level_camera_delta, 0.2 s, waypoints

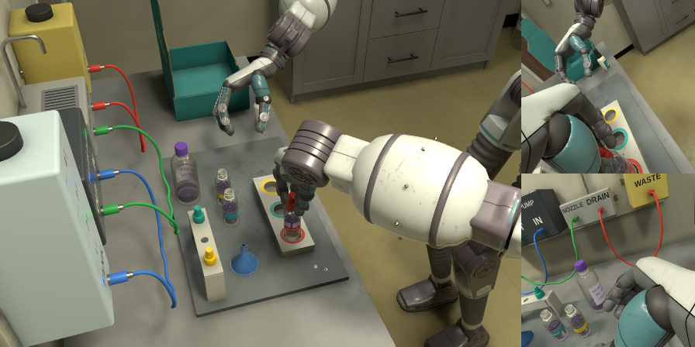R -51 772 1010, 3 64 -76, -100 0 -5, 48, tips 21 24 153, 30 93 154, 6 92 155. L 56 772 765, -1 100 0, 31 0 -95, 15, tips 21 -39 154, 30 -73 154, 5 -76 155. Base. Camera 901, -1 67 74, 100 2 0

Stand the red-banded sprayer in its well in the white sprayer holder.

R500500500500500500501t500500500i500500500 L500502501500500500485t499497499i500500500m500504499 B500500500
